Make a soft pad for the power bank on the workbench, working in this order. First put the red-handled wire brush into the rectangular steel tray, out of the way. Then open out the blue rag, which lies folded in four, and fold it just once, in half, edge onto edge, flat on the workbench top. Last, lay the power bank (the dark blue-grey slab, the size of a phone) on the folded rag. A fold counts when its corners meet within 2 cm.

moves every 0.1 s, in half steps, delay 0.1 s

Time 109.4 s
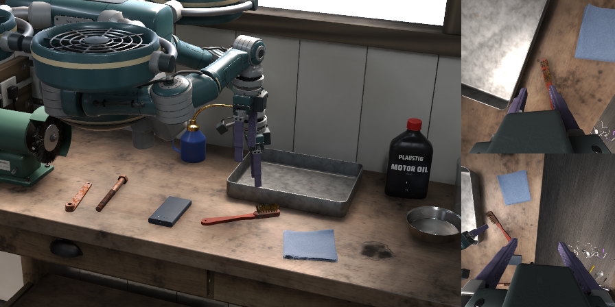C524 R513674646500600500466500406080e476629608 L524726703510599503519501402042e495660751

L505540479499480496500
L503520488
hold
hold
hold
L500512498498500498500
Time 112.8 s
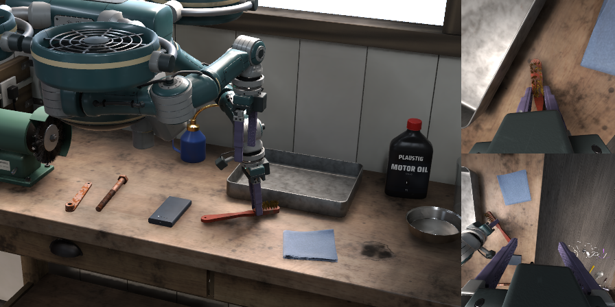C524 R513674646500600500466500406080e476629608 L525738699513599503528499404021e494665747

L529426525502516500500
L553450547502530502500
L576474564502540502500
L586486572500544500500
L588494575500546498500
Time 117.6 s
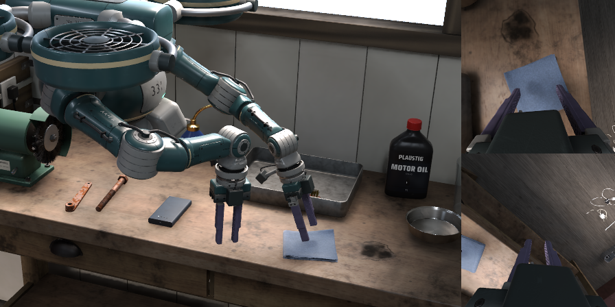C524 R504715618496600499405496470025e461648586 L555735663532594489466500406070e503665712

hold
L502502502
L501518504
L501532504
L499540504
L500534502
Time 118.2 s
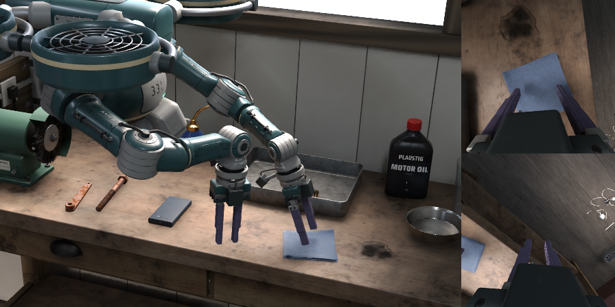C524 R504715618496600499405496470025e461648586 L556740663532594488466500406070e502666710

L500522500
hold
hold
hold
L500500502
L500502502
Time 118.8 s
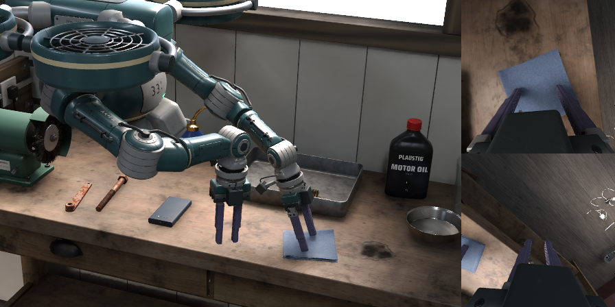C524 R504715618496600499405496470025e461648586 L556743663532594488466500406070e501667708

L500504500
L500506500
hold
L500504500
L498504500500502502500
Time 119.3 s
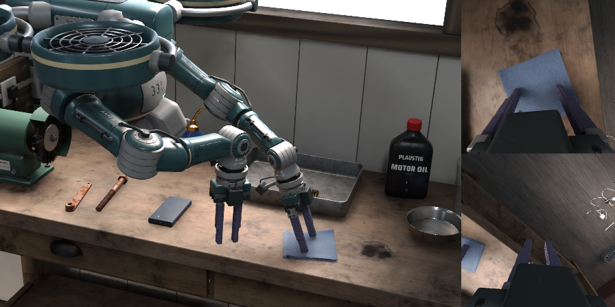C524 R504715618496600499405496470025e461648586 L556743664532594488466500406070e501667708

L485504503501512504500
L472504508503524507500
L458504513504534509500
L451506516506540511500
L449506515508542512500
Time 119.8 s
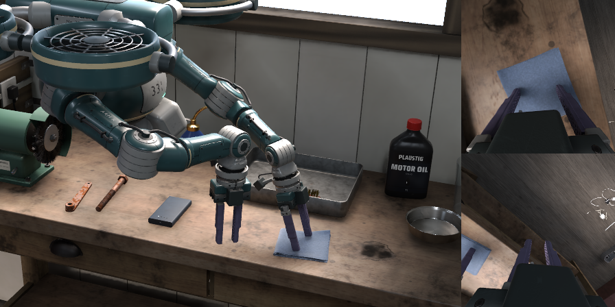C524 R504715618496600499405496470025e461648586 L550744665525596485448500414070e501668715

L448506515508542512500
L448506515508542510500
L448506515510542510500
L448506515510542510500
L448506515510542510500
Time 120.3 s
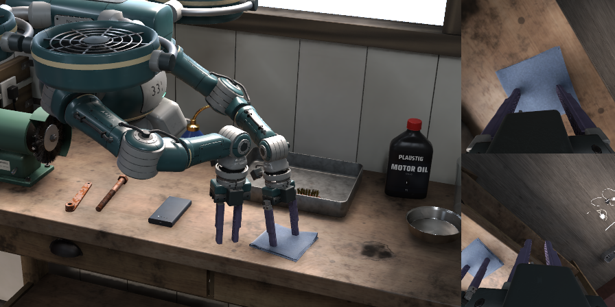C524 R504715618496600499405496470025e461648586 L538744668512598485423500437070e501668721

L448506515510542508500
L448506515513542507500
L448506515513542507500
L447506517513542507500
L447506517513544505500
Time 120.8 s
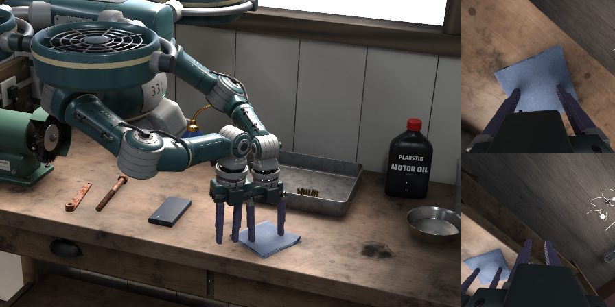C524 R504715618496600499405496470025e461648586 L527744671503600491406500466070e501668724

L449504515513542505500
L454504514512538503500
L460504514510532502500
L474504508508522502500
hold
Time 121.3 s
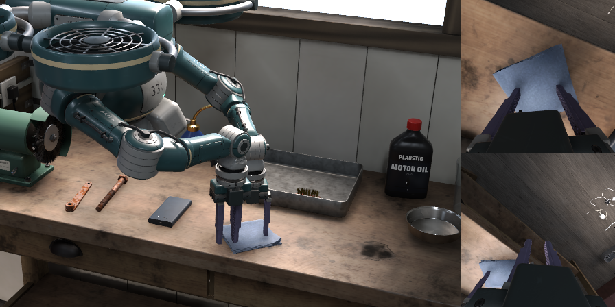C524 R504715618496600499405496470025e461648586 L518744674500600499400500494070e501668725

hold
hold
R495500493 L496486501500500500491
R493500484 L494466499500498502500
R491500475 L483456476500488502500
R490500471 L470458450499476504500
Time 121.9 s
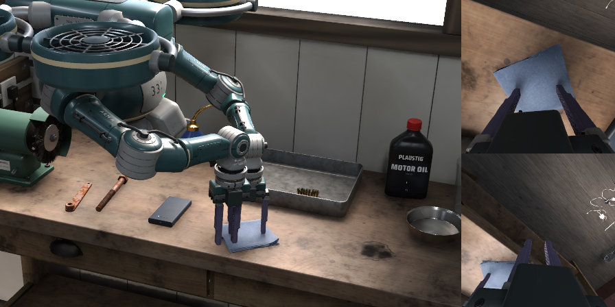C524 R503715616496600499405496470025e460648585 L517740674500600500400500494066e502666725

R489500467 L454470428499466506491
R488500469 L453480426498464508500
R491500475 L459488438499470506491
R494500482 L469492454499478504500
R498500491 L485496476500488502491
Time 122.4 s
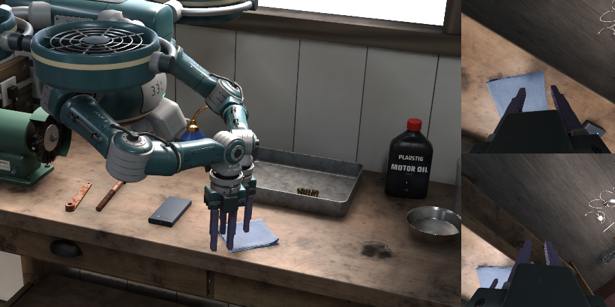C524 R500715609496600499405496469025e456648581 L507734659495600498405495469044e501668714

hold
L500500498500500502491
hold
L500500500500500500500
L500508502
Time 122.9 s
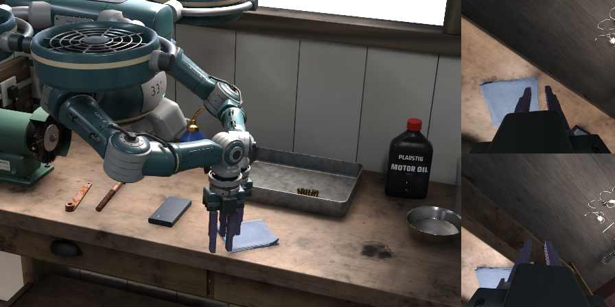C524 R500715608496600499405496470025e455647581 L506734657494600498406494466026e500668713

L501524506500504498500
L500536508
L501538506500504500500
L499534504500504500500
L500528502
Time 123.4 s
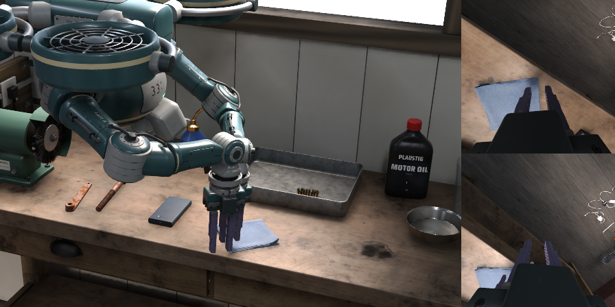C524 R500715608496600499405496470025e456647581 L506740658495600498405494468026e499671713

L500520500
L500512500
hold
hold
hold
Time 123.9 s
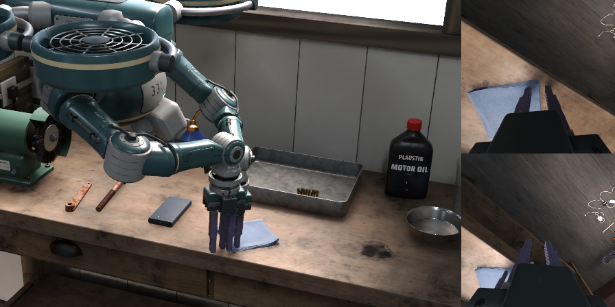C524 R500715608496600499405496470025e456647581 L506744658495600498405495469026e498671712

hold
L500502500
L500504500
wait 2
L500502500500500500497
L502502500500498502500
L506502501499498504500
L508502502499500504497
L508502502500500502500
L508502502500500502497
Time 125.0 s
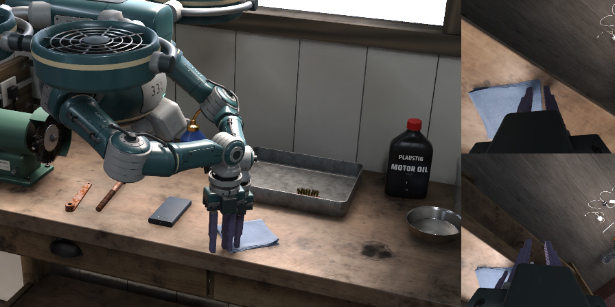C524 R500715608496600499405496470025e456648581 L507744658493600498405493469020e498671712

L507504504499500504500
L507502504499500506497
L507502504499500506500
L505502503499500504497
hold
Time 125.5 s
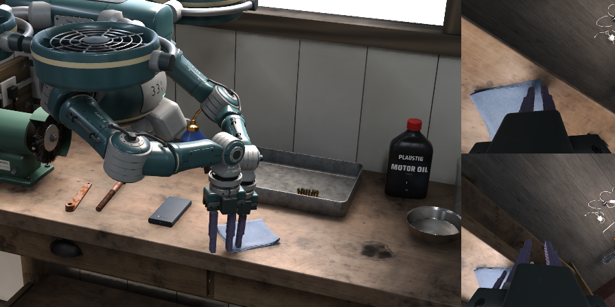C524 R500715608496600499405496470025e456648581 L509744659490599497406490469011e498671712

L500504502500498502497
hold
L498502502500500500497
R498502500 L498502502500500500500
hold
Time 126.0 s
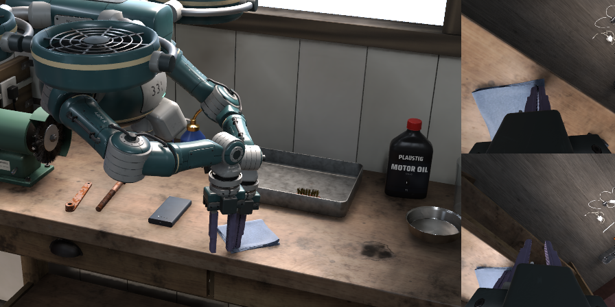C524 R500715608496600499405496470025e455648581 L509744659490599497406489469002e498671712

hold
L501488504496500501500
L504470511492500500508
L509450523487500501500
L515440532487500501500
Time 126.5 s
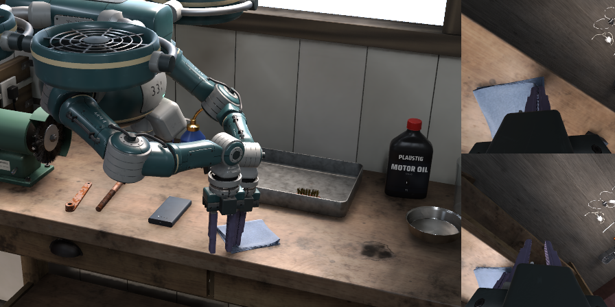C524 R500716608496600499405496470025e455648581 L509740660490599493406488469002e500670718

L521438544487500503500
L527440553489498504500
R502506517 L533452563489498506500
R506512538 L536466569489500506500
R510522566 L539486574489500506500
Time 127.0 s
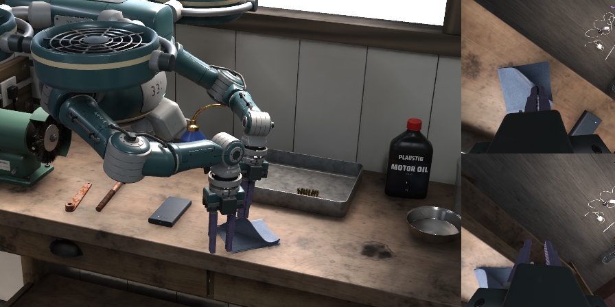C524 R500716610496600499405496469025e457648582 L516727672487598482406482470002e501664735

R512530585 L538502576489500506500
R513536599 L533512563489500504500
R514536603 L524516548491500502500
R514536605 L514512530
R514536603
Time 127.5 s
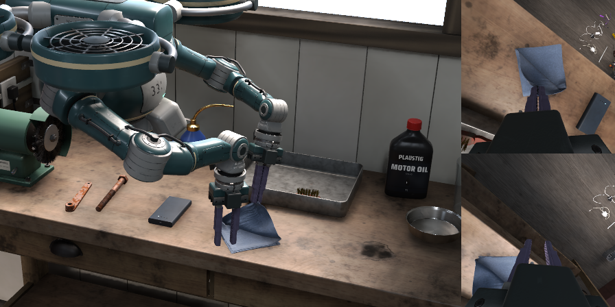C524 R504724632496600498405496470025e467654597 L523728687484595474407476472002e498662745

R514536602 L502500502
R513534599502498498500
R511528580
R509520561
R507512534
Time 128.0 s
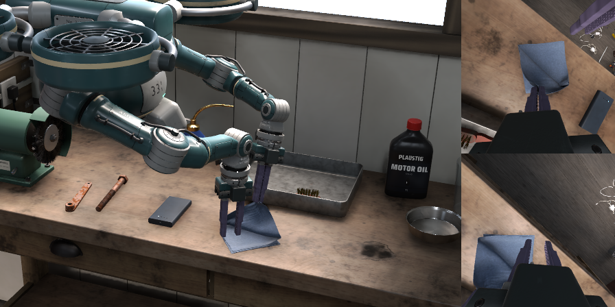C524 R507732654496600499405496469025e472659617 L524728688484595474407477472002e498661745

hold
hold
hold
hold
R502518498
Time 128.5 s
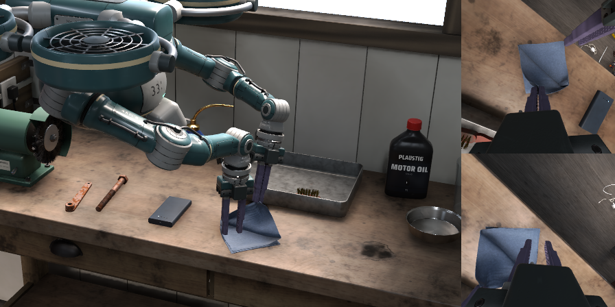C524 R507733657497600499405496469025e472659619 L524728688484595474407476472002e498661745

R502536498
R502546498
R502542498
R502536498
R500530500498498500500
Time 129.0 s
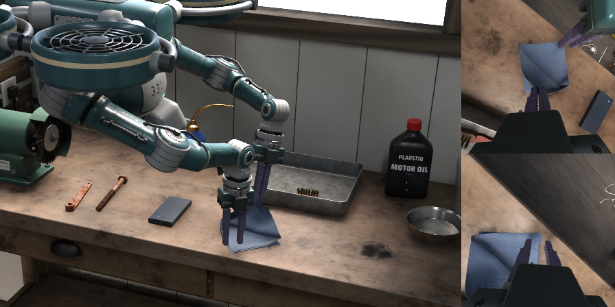C524 R508742657496600499405496469025e471662623 L524728688484595474407477472002e498661745

R500518500
hold
hold
hold
R500502500
hold
R500504500
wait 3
R500504500500502500497
R502502502
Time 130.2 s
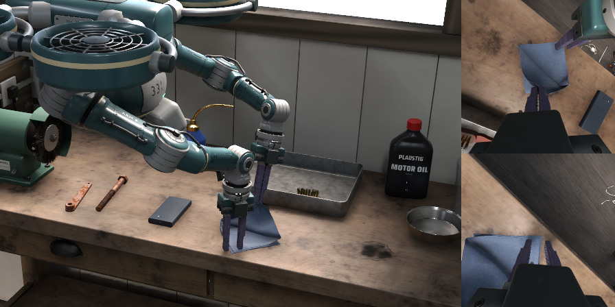C524 R508744657497600498405496468025e470663625 L524728688484595474407476472002e498661745

R505502503502500502500
R505502503501500504497
R507502504
R505504503500500502497
R505502503499500504500
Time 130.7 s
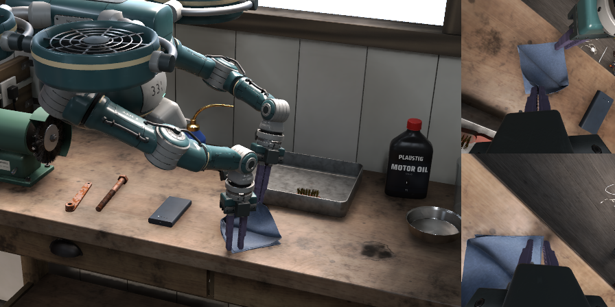C524 R509744657495600499405495469016e470663629 L524728688484595474407477472002e498661745

R505502503497500505497
R505504503
R503502503500500502497
R500502500
R498502500500500502497
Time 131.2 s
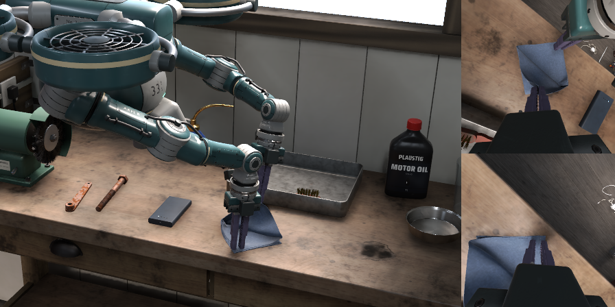C524 R511744658493600498405492469009e470661635 L524728688484595474407477472002e498661745

hold
R498502502500500500497
hold
hold
R498502500500500500508
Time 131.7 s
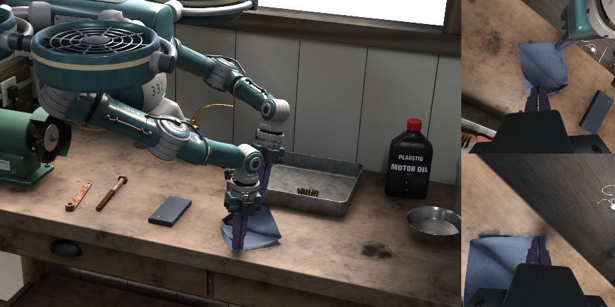C524 R511744658493600498405492468002e470661635 L524728688484595474407477472002e498661745

hold
hold
R499478496504496501500 L503484505504496501500
R498452491506490499500 L507464508508490500500
R502422484509486498500 L514440511510486500500
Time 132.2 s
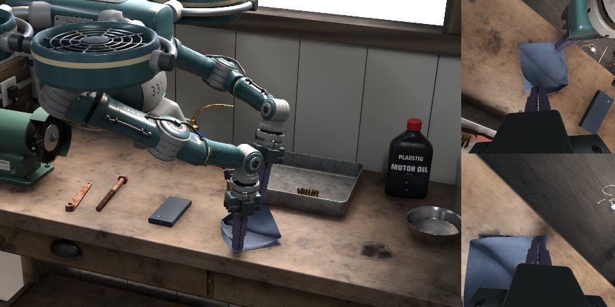C524 R511742657493600499406493467002e472661628 L524726688484596475408477470002e499660746

R503408484509482498500 L517430516512482501500
R508400483507476495500 L523424517512478501500
R512400484506474493500 L525426518512476503500
R514400483504472491500 L527426518512474503500
R518400483504472491500 L529426517512474503500
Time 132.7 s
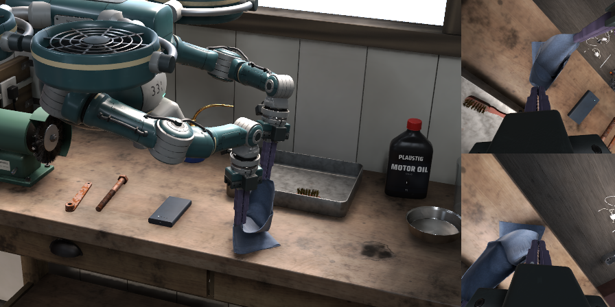C524 R512719653498600504413500451002e474650612 L529709692487598482414480453002e502653746

R522402484502470490500 L533426518512472503500
R528402484500470490500 L537426516512472503500
R531404482496470491500 L543426518512470503500
R534404483495468493500 L546430516512470503500e522448476
R544412485495466493500 L553434518510466502500e520444474
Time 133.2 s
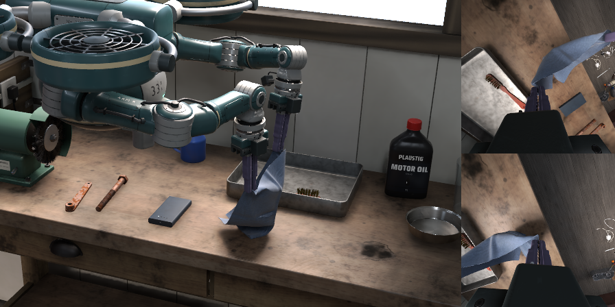C524 R519696649505600504428507431002e476638608 L538691696489599488428484432002e507644741

R554420485497464495500 L562440518508464502500e520444465
R552438487497468497500 L559452513504468501500e519452461
R543454489497474497500 L549466511504474501500
R526476493498484498500 L529482508
hold
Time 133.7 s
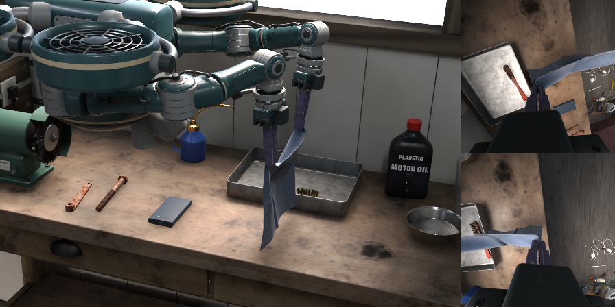C524 R530679646507600503448507415002e478628617 L550679700490599490448486415002e511634733

R502500498
R500500500 L500500500
hold
hold
hold
